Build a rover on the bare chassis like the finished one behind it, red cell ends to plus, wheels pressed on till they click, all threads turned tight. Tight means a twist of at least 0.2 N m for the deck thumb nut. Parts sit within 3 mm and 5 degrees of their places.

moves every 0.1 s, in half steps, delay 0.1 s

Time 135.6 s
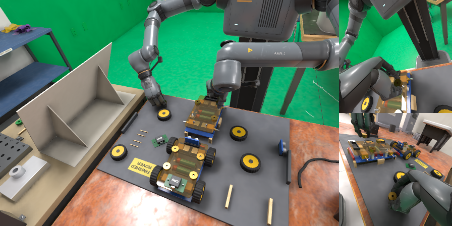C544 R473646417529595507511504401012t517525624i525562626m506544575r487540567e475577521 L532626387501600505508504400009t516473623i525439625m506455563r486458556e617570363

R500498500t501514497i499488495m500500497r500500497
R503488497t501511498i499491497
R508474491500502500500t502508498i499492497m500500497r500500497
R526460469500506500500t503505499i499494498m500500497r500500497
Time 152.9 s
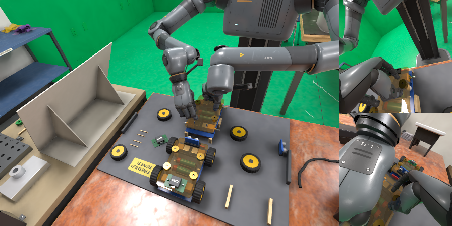C544 R507632379530595499484505401015t516524624i525565625m506544575r487540567e475592491 L528631390502600503507503400013t517476624i525435625m506456575r487460566e612573365

R468500531t501501500 L527500463e524490491
R470500514 L528500480t500501500
R467502506t499499500 L529500485
R471502505t499499500i499494499 L526500484i500506499
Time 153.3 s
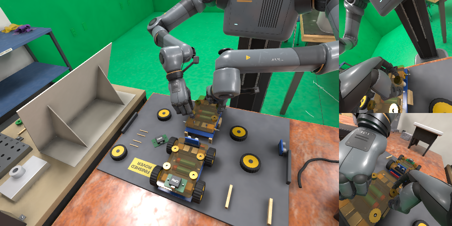C544 R502632383530595499484504401015t518527623i526572626m506544575r487540567e474590496 L532631385501600504507504400015t517474624i526428626m506456575r487460566e617572364

R497500490i499494499 L506500508i499507499
R522500467i500496499 L486500537i499506499
R532500469i500499500 L473500540
R530500486i500501500 L471500521i500499500
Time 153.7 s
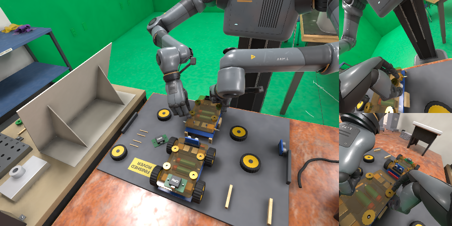C544 R501632381530595499484504401013t517526623i525566625m506544575r487540567e474590494 L534631387501600504507504400012t517474624i525434625m506456575r487460566e618572363

R532500495 L473500514
R531500493t503505500i500502500 L477500513t499496499
R508500509 L495500491t500495499i500499500
R479500532t502504500 L514500463i500499500
